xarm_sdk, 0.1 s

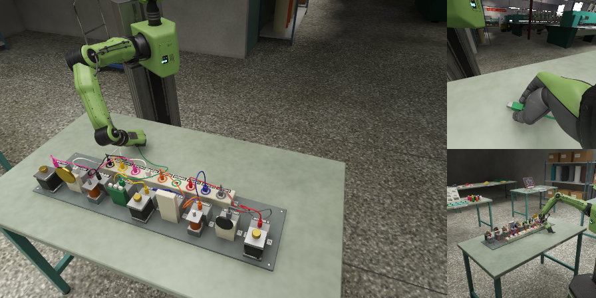R 367 -350 15, -50 11 -86, 21 98 0, 12, tips 17 28 125, 15 66 125, 7 44 74, -10 40 66. Base. Camera 1342 -663 796, -58 49 -66, 65 76 -1
arm.set_servo_cartesian([367.0, -350.4, 14.5, 179.9, -31.0, 168.1])
arm.set_gripper_position(108)
arm.move_thumb(16.6, 27.6, 124.8)
arm.move_index(15.2, 65.7, 125.4)
arm.move_middle(6.7, 43.8, 74.0)
arm.move_ring(-9.7, 40.0, 65.8)
base.move(0.0, 0.0, 0.0)

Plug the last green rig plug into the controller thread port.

arm.set_servo_cartesian([366.5, -350.7, 13.3, 179.9, -31.0, 168.0])
arm.set_gripper_position(47)
arm.move_thumb(14.5, 32.4, 124.8)
arm.move_index(15.2, 60.6, 125.4)
arm.move_middle(6.7, 43.5, 73.8)
arm.move_ring(-9.7, 40.2, 65.4)
base.move(-0.1, 0.0, 0.0)
